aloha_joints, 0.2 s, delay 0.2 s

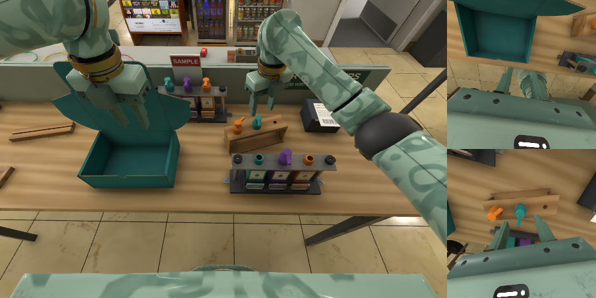R joints 71 14 -51 74 110 -142 -105, 564 -115 962, 0 1 -100, 43 -90 -1, 52. L joints 99 47 -80 118 139 -123 -71, 417 192 1060, 0 0 -100, -9 -100 0, 36. Torso joints 329. Base. Head 0 55. Camera 142 0 1354, 57 0 -82, 0 -100 0
[1.720, 0.828, -1.391, 2.064, 2.421, -2.151, -1.240, 0.33, 1.242, 0.240, -0.895, 1.287, 1.922, -2.473, -1.837, 0.47, 0.329, 0.000, 0.000, 0.000, 0.001, 0.961]

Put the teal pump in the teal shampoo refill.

[1.719, 0.828, -1.391, 2.064, 2.421, -2.150, -1.240, 0.33, 1.228, 0.218, -0.863, 1.270, 1.871, -2.471, -1.994, 0.47, 0.329, 0.000, 0.000, 0.000, 0.002, 0.961]
